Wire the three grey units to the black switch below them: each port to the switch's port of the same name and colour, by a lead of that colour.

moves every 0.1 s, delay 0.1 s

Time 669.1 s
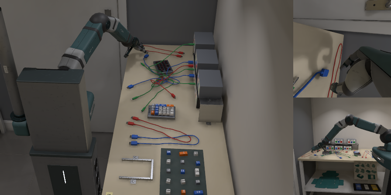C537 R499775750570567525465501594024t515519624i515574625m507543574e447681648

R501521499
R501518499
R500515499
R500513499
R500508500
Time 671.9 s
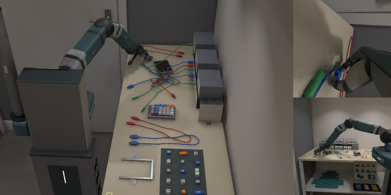C537 R506785746571567523469501595012t515528624i515566625m507543574e451688649

Rt501504500i501494500
Rt500501500i500498500
Rt501503499i501495498m500500499
Rt501505499i501494498m500500497
Rt501503499i501496499
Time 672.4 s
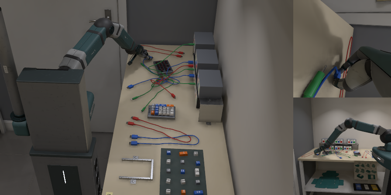C537 R506785746571567523469500595007t515530624i515562625m507543574e451688649

R500501499501500499500t500505499i500496499m500500497
R501501497502498496500m500500497
R501502496501498495500
hold
hold
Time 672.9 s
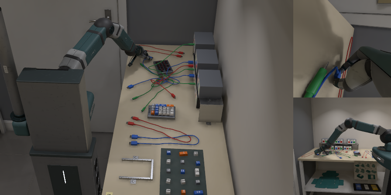C537 R507785745573563525468500595007t515531624i515562626m507543570e451688649

hold
Rt501507498i501491498m500500499
R500499500t501512497i502486496m500500497
R499494500500500500500t502517494i503481493
R498487500t502515495i503484494m500500497
R496479501t502510497i502490497m500500497
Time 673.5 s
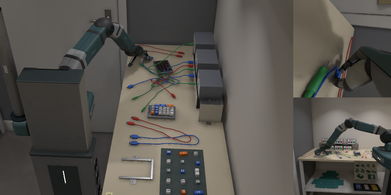C537 R507785745574563525467501595006t515532624i515561625m507544567e451687649

R495474501500499500500t501510497
R495477500m500501498
R497481500
R499490500
hold
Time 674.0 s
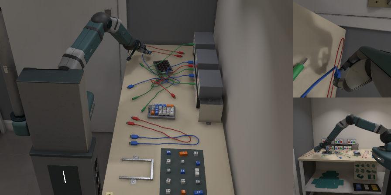C537 R504774745573563526466500594007t515531624i516561625m507544564e449679646

R500500500
hold
R499499499
R494498492
R487498483500499500500
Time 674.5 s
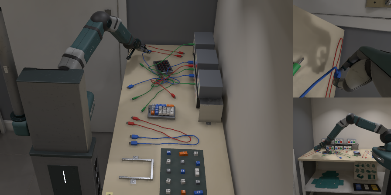C537 R504773745573563526466500594007t515531624i516561625m507545564e448678646

R479497472
R475495464500499500500
R475493457t501512497i501488496m500501499
R478492453t502514496i502486495
R484491450500501500500t502516495i502484494
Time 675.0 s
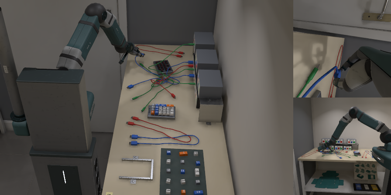C537 R491770725573563527465500594007t515531624i515561625m507545563e443663638

R490489448499502500500t502519494i503482493
R496483449499503500500t502521493i503480493
R501478451500504500500t503523491i504478491
R506473456500505500500
R509471461499506500500t502522492
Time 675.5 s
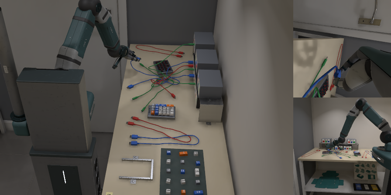C537 R488762703574562524469500595006t516532624i515561625m507546563e441651627

R510474470499505500500
R508480478500504500500
R506489488t502519493i504480492
Rt501512497i502487496
R502500499t500509498i501490497
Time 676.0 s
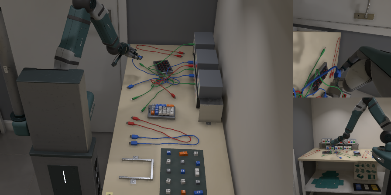C537 R491752691576563520475500597006t516532624i517561625m507546563e437641614

hold
Rt501511497
hold
hold
R501500499
hold
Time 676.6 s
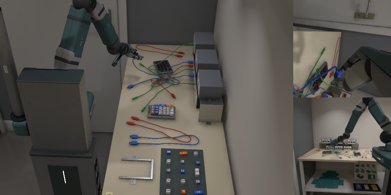C537 R492752691576563519475500597007t515531624i515561625m507546563e437641614

hold
hold
B505500500
B517500500
B533500499
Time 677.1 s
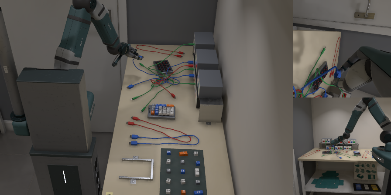C537 R492752691576562519475500597007t515531624i515561625m507546563e437641615

B544500499
B546500499
B537500500
B521500500
hold
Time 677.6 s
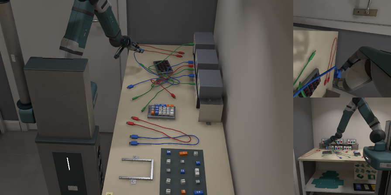C537 R493753712576563519475501597007t515531624i515561625m507546563e439641634

hold
hold
hold
hold
hold
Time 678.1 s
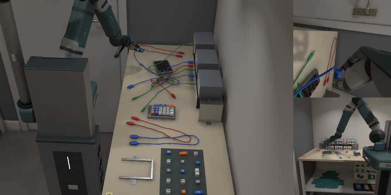C537 R493753712576563519475500597007t515531624i515561625m507546563e439641635

hold
hold
R509496499500502500500
R519491497500504500500
R530486496500506500500
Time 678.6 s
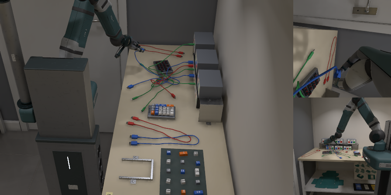C537 R495751711576563518477500597007t515531624i515561625m507546563e439641635

R538483495501507501500
R544481496501508501500
R548482497501508500500
R550490502501508500500t501512496i502489496
R551498508501507500500t501514495i502486495
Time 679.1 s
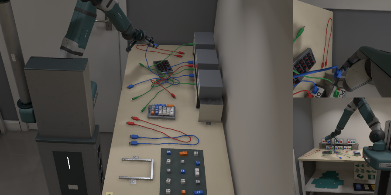C537 R516743710577563509490499599007t515531624i515561625m507546563e443641632

R551505514500506500500t501517494i503484494
R549508517500505500500t501518494i503482494
R549509518501504500500t502520493i504479492
R548510518501504500500t502522492i504477491
R547512514501504500500
